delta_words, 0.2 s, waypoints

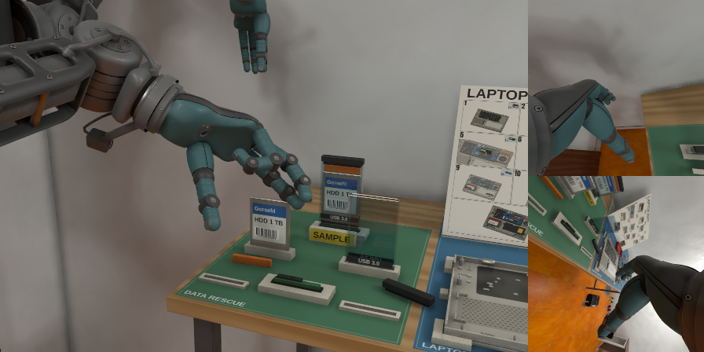R -5 183 520, 47 67 -57, 77 -1 64, 96, tips 15 -12 123, 23 106 124, 6 106 125, -10 40 66. L -6 72 1013, 9 99 -8, 2 -8 -100, 96, tips 15 12 123, 21 -106 124, 4 -106 125, -13 -107 122. Camera 373, 0 28 96, 100 -1 0

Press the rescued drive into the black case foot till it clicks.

R left 6 down 6 away 2 tipaway 2 cw 2 tipleft 2t500500500i499500500m499500500r500499501 L right 0
